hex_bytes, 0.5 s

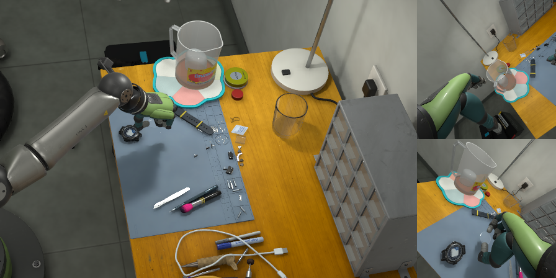R -15 1323 1027, 0 100 0, 88 0 48, 15, tips 17 26 107, 17 67 108, 6 44 67, -10 42 60, -21 40 54. L -59 1151 1284, 0 100 0, -100 0 -9, 96, tips 15 12 123, 21 -106 124, 4 -106 125, -13 -107 122, -28 -104 102. Camera 2131, 7 80 60, 100 -9 0

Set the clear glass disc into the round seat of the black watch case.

98062D87A7EA7F67A8E3A7F58068008077E78018008008047FF800807800800800800800800800800800000800800800800800800800800800800800800800800800
